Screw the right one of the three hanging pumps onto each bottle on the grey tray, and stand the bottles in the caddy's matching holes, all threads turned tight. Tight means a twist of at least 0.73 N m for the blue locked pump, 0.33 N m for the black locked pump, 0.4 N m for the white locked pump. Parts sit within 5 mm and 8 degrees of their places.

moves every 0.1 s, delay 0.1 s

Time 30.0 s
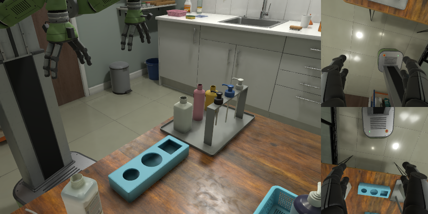C529 R418564440500600500553500585126t518426647i518574647m482574647r482426647e346524450 L470564517500600500447500415126t518574647i518426647m482426647r482574647e398524534

R499500500 L499499500
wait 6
B502501501
B508504504
B517509509
B527514514
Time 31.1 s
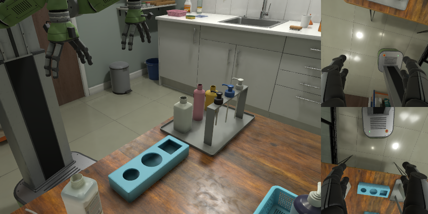C529 R420564441500600500552500585126t518426647i518574647m482574647r482426647e347524450 L471563518501600500448501415126t518574647i518426647m482426647r482574647e399524534

B536518519
B543522523
B549526526
B553529528
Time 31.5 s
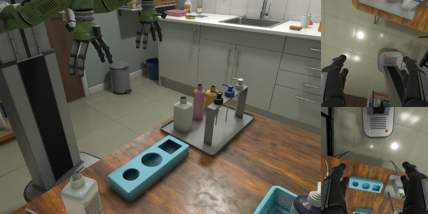C529 R442564444500600500547500588126t518426647i518574647m482574647r482426647e366524449 L488563524500600500453501412126t518574647i518426647m482426647r482574647e413524535

B555530529
B557530530
B558530531
B556530530
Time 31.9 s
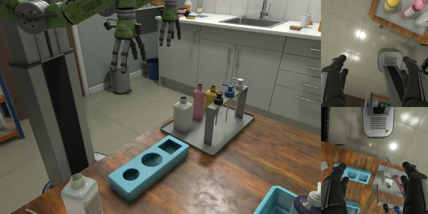C529 R474564451500600500539500592126t518426647i518574647m482574647r482426647e396524450 L513564535500600500461500408126t518574647i518426647m482426647r482574647e436524540

R499499500 L499500500 B553528528
B548526526
B543523523
B536519519
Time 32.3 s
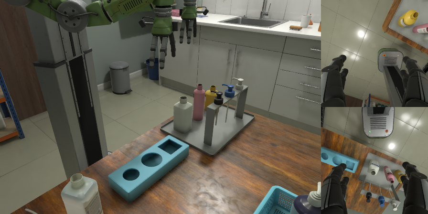C529 R505564462499600500531500595126t518426647i518574647m482574647r482426647e431524454 L537564549500600500469500405126t518574647i518426647m482426647r482574647e462524547

B528514514
B518509510
B509504505
hold
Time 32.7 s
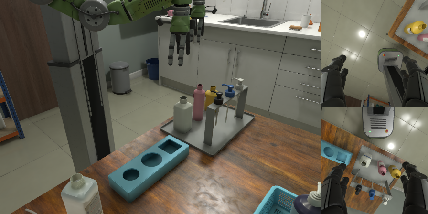C529 R516564466499600500528500596126t518426647i518574647m482574647r482426647e441524456 L545564554500600500472500404126t518574647i518426647m482426647r482574647e470524550

hold
hold
hold
hold
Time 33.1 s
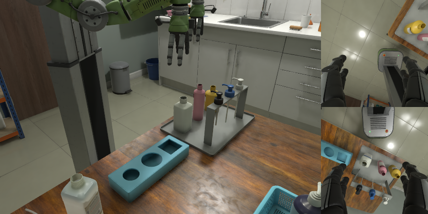C529 R515563466500600500528500596126t518426647i518574647m482574647r482426647e442524456 L544563554500600500472500404126t518574647i518426647m482426647r482574647e470524550

hold
hold
hold
hold
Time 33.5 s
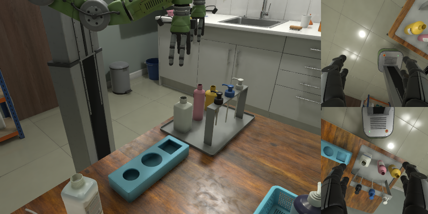C529 R516564466500600500528500596126t518426647i518574647m482574647r482426647e443524456 L545564554500600500472500404126t518574647i518426647m482426647r482574647e471524550

hold
L499500498
L501503496499502500500
L502506492497504500500
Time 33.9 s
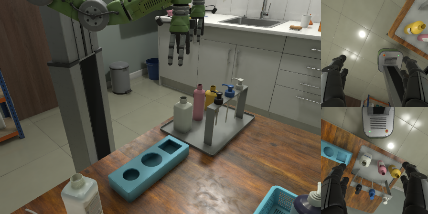C529 R515564466500600500528500596126t518426647i518574647m482574647r482426647e443524456 L544564553500600500472500404126t518574647i518426647m482426647r482574647e471524550

L502509488496505499500
L502511484495507498500e498505499
L502513480493508498500e497504499
L503516477492510497500e498504499
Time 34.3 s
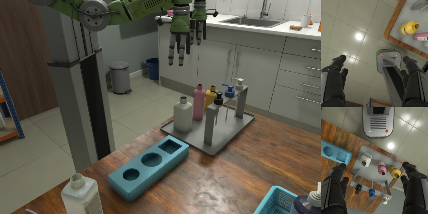C529 R516564466500600500528500596126t518426647i518574647m482574647r482426647e443524456 L546568548501600494463495407126t518574647i518426647m482426647r482574647e471526550

L505518474491511496500
L505520470490512495500
L506521467490513493500e496510499
L506522465489513492500e494508499
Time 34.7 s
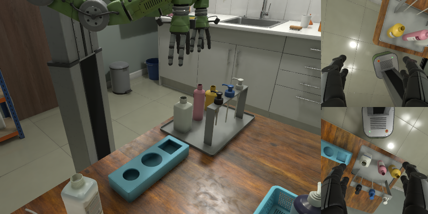C529 R515564466500600500528500596126t518426647i518574647m482574647r482426647e443524456 L548576536504598480448485416126t518574647i518426647m482426647r482574647e470529549

Re500499500 L506521462488513490500e494510499
L506520459487512489500
R499499500 L506518456487511487500
L506516455486508487500e489509500
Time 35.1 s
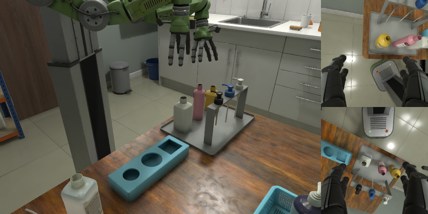C529 R515564466500600500528500596126t518426647i518574647m482574647r482426647e443524456 L552585519512592463431481430126t518574647i518426647m482426647r482574647e468533549

L505512453484505486500
L503507453483501487500
L500502453482497487500
L498497455480494489500
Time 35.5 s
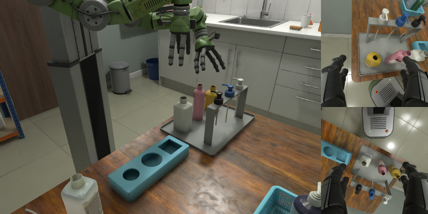C529 R516564466500600500528500596126t518426647i518574647m482574647r482426647e443524456 L554589498525579443424480438126t518574647i518426647m482426647r482574647e464537549

L496492458478490491500
L495487462477487493500
L493485470477485495500
L492484478476483497500e478500512
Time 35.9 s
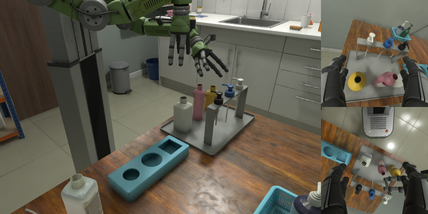C529 R516564466500600500528500596126t518426647i518574647m482574647r482426647e443524456 L553584480545552428432467434126t518574647i518426647m482426647r482574647e454541552

L491484487476482498500
L491486497477481499500
L491490506479479501500
L491493515480478502500
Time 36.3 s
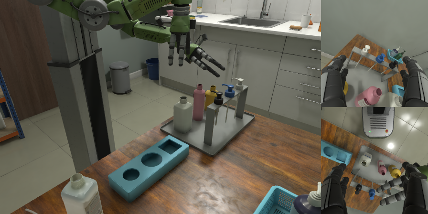C529 R516564466500600500528500596126t518426647i518574647m482574647r482426647e443523456 L551579477563531429448449432126t518574647i518426647m482426647r482574647e447541557

L490497523482478503500
L488501531484477504500
L486506536486477504500
L484510539489477504500e492497526
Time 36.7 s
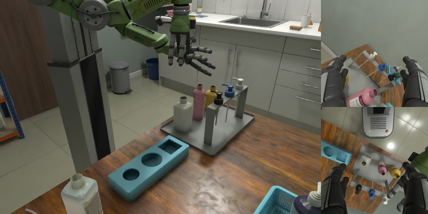C529 R516564466500600500528500596126t518426647i518574647m482574647r482426647e443523456 L548578488582520446473430434126t518574647i518426647m482426647r482574647e440540565

L482513538493479503500e497497526
L478516533499483502500e503496526
L475516521505490499500e512497525
L473514503512498496500e521499520
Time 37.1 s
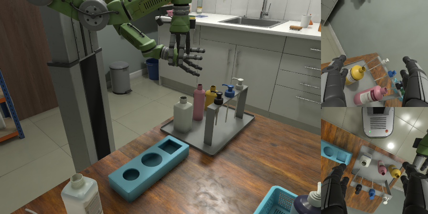C529 R515564466500600500528500596126t518426647i518574647m482574647r482426647e443524456 L540584503592520468493425434126t518574647i518426647m482426647r482574647e438538576

L473510486516505492500
L473506474518511490500
L472503469518513489500
L471501469517513489500
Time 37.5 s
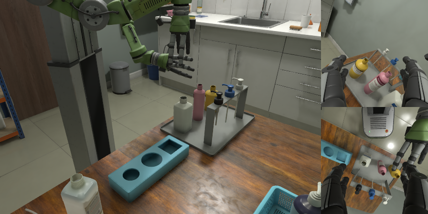C529 R516564466500600500528500596126t518426647i518574647m482574647r482426647e443524456 L528588497591517463479444420126t518574647i518426647m482426647r482574647e449538583

L470500472515513488500
L470500475513513488500
L470500478512512489500
L471499481510511489500e518500493
